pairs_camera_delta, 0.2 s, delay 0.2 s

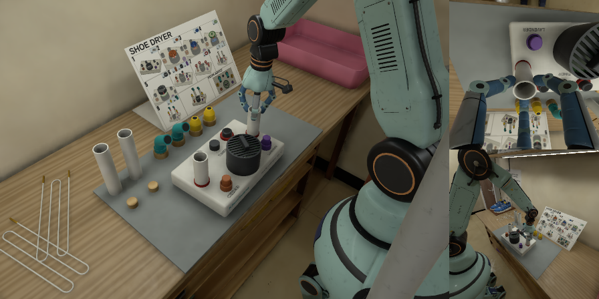R 89 -116 978, -5 73 68, -92 23 -32, 33, tips 0 -24 146, 22 13 146, -20 12 146. Base. Camera 756, 1 -71 -70

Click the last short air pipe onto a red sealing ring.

position x=+0 y=-6 z=-6 grip=+20 thumb thumb_x=+0 thumb_y=-13 thumb_z=+0 index index_x=+12 index_y=+7 index_z=+1 middle middle_x=-13 middle_y=+7 middle_z=+1 | base forward=+0 left=+0 turn_left=+0.0
